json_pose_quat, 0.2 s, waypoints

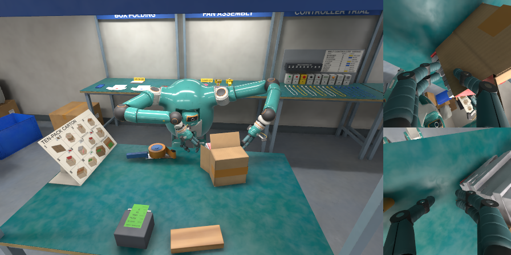R 410 34 93, -6 40 -92, 35 87 35, 40, tips 0 -33 146, 12 24 147, -12 25 147. L 428 316 123, 8 -57 -82, 78 -47 40, 25, tips 0 21 145, 12 -21 147, -12 -21 147. Base. Camera 1409 44 765, -89 -1 -46, -1 100 -1
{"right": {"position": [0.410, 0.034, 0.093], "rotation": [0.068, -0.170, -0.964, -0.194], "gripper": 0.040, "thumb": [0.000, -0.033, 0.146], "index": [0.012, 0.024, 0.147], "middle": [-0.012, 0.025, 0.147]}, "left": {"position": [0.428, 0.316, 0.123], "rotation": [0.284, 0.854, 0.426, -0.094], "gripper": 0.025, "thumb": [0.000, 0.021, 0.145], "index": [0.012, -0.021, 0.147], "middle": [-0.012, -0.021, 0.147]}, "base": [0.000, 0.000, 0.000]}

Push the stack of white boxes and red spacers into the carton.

{"right": {"position": [0.459, 0.034, 0.109], "rotation": [0.102, -0.244, -0.935, -0.235], "gripper": 0.028, "thumb": [0.000, -0.026, 0.145], "index": [0.012, 0.020, 0.146], "middle": [-0.012, 0.021, 0.146]}, "left": {"rotation": [0.284, 0.854, 0.425, -0.095], "gripper": 0.028, "thumb": [0.000, 0.024, 0.146], "middle": [-0.012, -0.022, 0.147]}, "base": [0.000, 0.001, 0.000]}
